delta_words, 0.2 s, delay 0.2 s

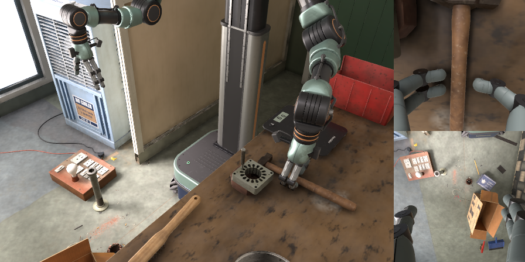R -411 667 1158, 0 100 0, 74 0 -67, 126, tips 0 -75 146, 12 74 147, -12 74 147. L 260 705 672, 0 100 0, 63 0 77, 36, tips 0 27 129, 12 -26 131, -12 -26 130. Camera 1562, -1 62 78, 100 1 0

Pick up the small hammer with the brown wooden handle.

R right 0 tipaway 0 L right 1 close 10t500495500i500505500m500505500
